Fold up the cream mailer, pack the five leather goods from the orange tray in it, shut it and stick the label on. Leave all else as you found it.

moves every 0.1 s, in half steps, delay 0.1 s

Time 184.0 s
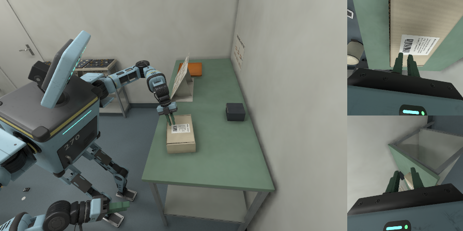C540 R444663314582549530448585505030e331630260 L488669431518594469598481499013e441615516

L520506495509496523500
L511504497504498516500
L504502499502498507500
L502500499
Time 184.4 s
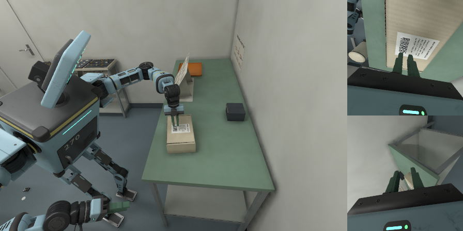C540 R444663314582549530448585506030e331630260 L492670429501597475600499501013e448614507

L502500501500500500500
hold
L500500500
hold
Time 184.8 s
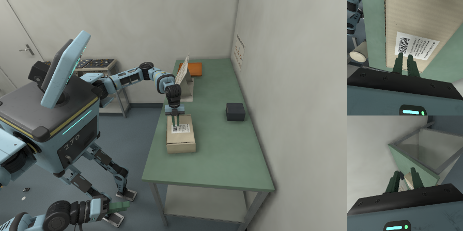C540 R444663314582549530448585506030e331630260 L492670429500597476600500502013e448614507

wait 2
L502512501e500498500
L504526501e503498495
L502530501e503506495
L500532500
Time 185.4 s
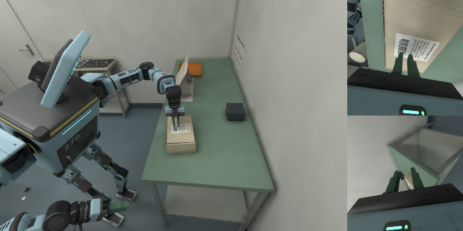C540 R444663314582549530448585505030e331630260 L492673429500597476600500502013e448614506

L500532500
L500530500
L500518500
L500508500
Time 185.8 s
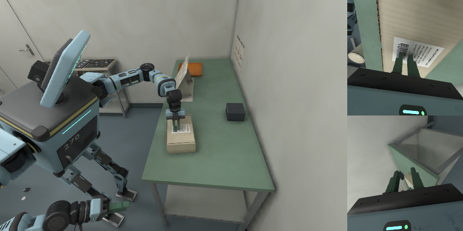C540 R443662314582549530448585505030e331629260 L493679429500597476600500502013e449616506

L502494501
L510480501
L548478500
L576492501
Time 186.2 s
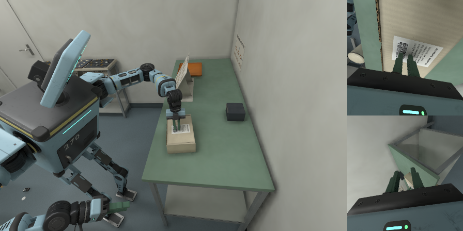C540 R444663314582549530448585506030e331630260 L494678429500597476600500502013e449616506

L558516501
L525530500
L504522501
L498510501
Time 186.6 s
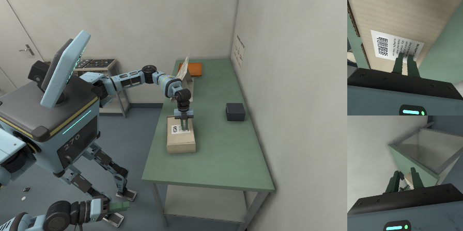C540 R444663314582549530448585505030e331629260 L505679429500597475600500502013e452617500

L498488501
L496468501
L496466499
hold
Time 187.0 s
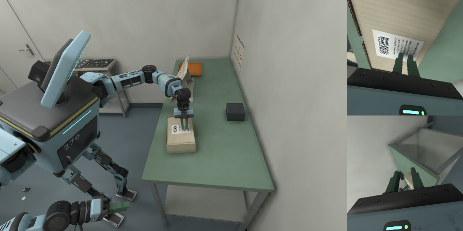C540 R444663314582549530447585506030e331630260 L505676430500597476600500502013e452616500

hold
hold
hold
hold
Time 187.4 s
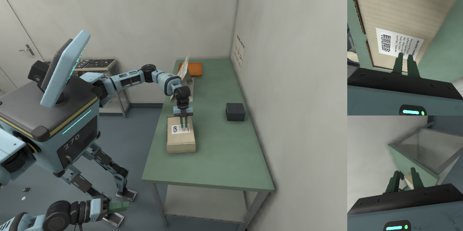C540 R444663314582549530448585506030e331629260 L504674430500597476600500502013e452616500

L491454510500500500540e493478513
L479414524500500500540e483460527
L463418548500500500540e467472549
L447448569502500501527e452490566
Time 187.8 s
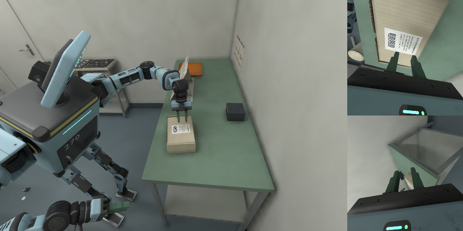C540 R444663314582549530448585506030e331630260 L502665432501597475600500502033e450611503

L439472583e439500575
L438482589
L435488591
L435490591
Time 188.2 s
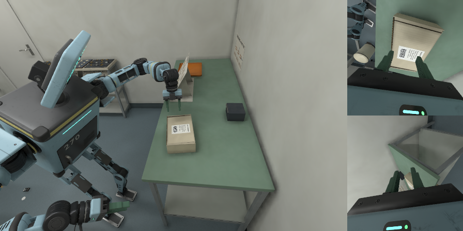C540 R444662314582549530448585505030e331630260 L488656452501597476600500502060e438611519

L435490591
L435488591
L437488591
L440490586
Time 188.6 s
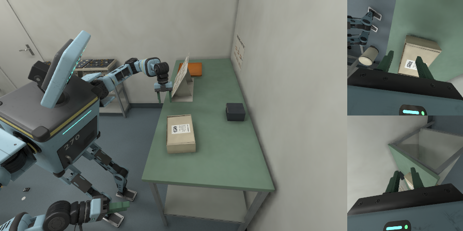C540 R444663314582549530448585506030e331630260 L474654471501597476600500502060e419614533

L454492565
L470494542
L486498521e480510507
L494500509e493508504
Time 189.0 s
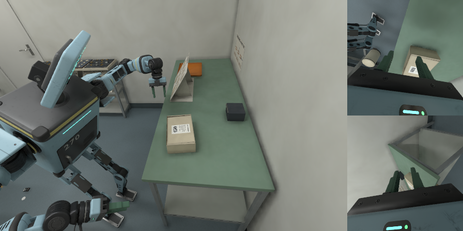C540 R444663314582549530448585506030e331630260 L466652484500597476600500502060e404617540

Le499504502
hold
hold
hold
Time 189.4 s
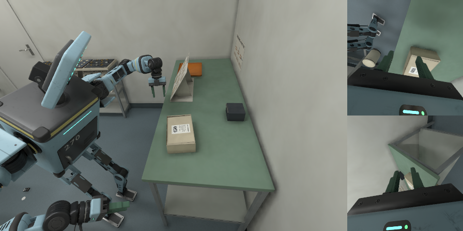C540 R444662314582549530448585506030e331630260 L465652485500597476600500502060e403618540

hold
hold
hold
hold
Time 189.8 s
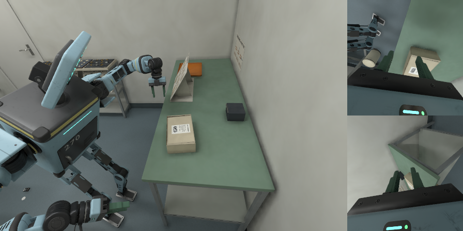C540 R444663314582549530448585506030e331630260 L465652485500597476600500502060e403618540

hold
hold
hold
hold
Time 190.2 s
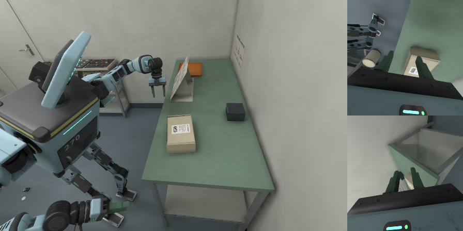C540 R444663314582549530448585506030e331630260 L465652485500597476600500502060e403618540

done
